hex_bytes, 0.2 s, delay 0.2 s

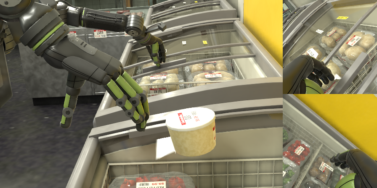R -77 246 580, 0 100 0, 100 0 -7, 96, tips 15 -12 123, 21 106 124, 4 106 125, -13 107 122, -28 104 102. L 45 453 1634, 20 98 5, -38 13 -92, 32, tips 15 -23 124, 21 -70 125, 4 -71 126, -13 -71 122, -27 -73 110. Camera 758, -2 34 94, 100 7 0

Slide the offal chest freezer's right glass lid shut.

7FC7FC7FF8008008000008008008008008008008008008008008008008008008007FE8047FB800800800A91800800800800800800800800800800800800800800800
